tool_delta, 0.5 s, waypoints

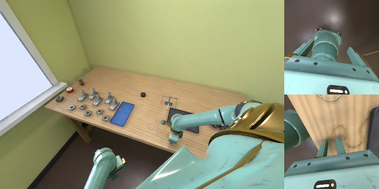R 198 720 330, 0 100 0, 38 0 93, 26. L -145 691 137, 0 100 0, 81 0 58, 110. Head -36 43. Camera 736, 0 68 73, 100 0 0

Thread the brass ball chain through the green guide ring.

R500500504500500500500 L500500500
